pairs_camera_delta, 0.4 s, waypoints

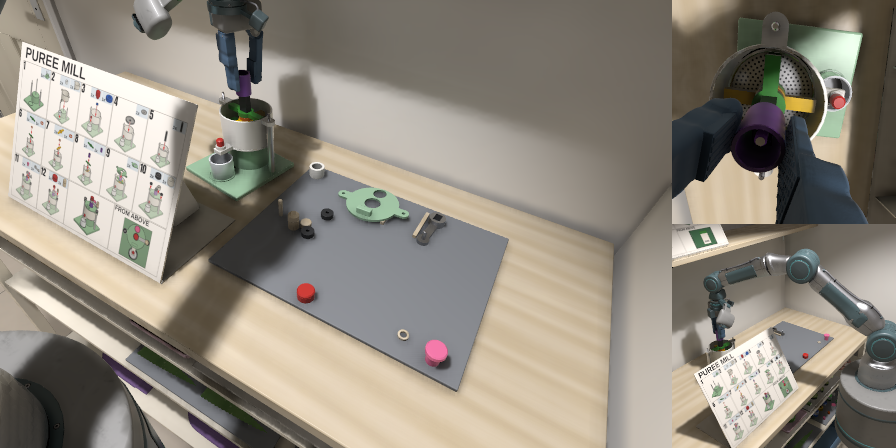R -201 -284 798, -6 73 68, -74 42 -52, 31. Base. Camera 546, 6 -73 -68

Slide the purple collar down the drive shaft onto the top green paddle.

position x=-2 y=+25 z=+23 rotation rx=+0.3 ry=-0.2 rz=+0.2 grip=-4 | base forward=+0 left=+0 turn_left=+0.0
